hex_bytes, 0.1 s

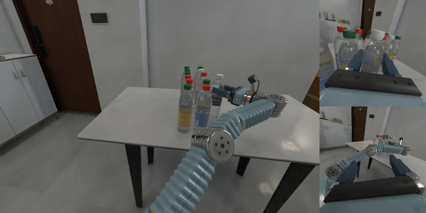R 301 202 30, -42 7 91, 83 -38 41, 94. L 282 245 652, -68 -3 73, 73 0 68, 55. Camera 422, 0 46 89, 100 0 0

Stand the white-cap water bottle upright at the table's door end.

8008008008008008000008097F17E27D47ED7FF8AF
